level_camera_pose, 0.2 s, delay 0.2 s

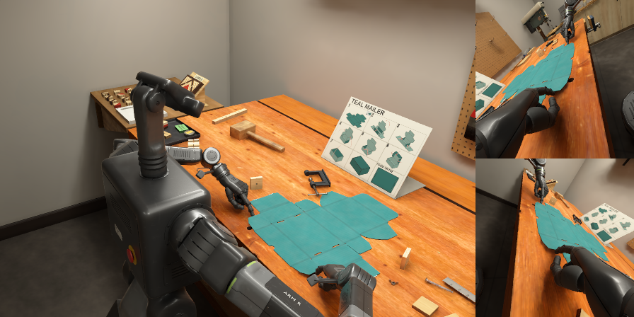R 255 935 948, -9 98 18, -1 -18 98, 0, tips 32 78 95, 31 116 118, 6 40 64, -9 38 59, -22 37 55. L 1 936 1369, 11 98 -16, -86 17 47, 0, tips 33 -78 94, 30 -116 119, 6 -40 64, -10 -38 58, -22 -38 54. Base. Camera 934, 0 46 89, 100 0 0
R564734487491598518499482598000t500500500i500500500m500500500r500500500l500500500 L500734592511598484414517547000t500500500i500500500m500500500r500500500l500500500 B500500500

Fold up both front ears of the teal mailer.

R564734487491598517498483598000i500499500l500499501 Lt500499500i500495497r500501501
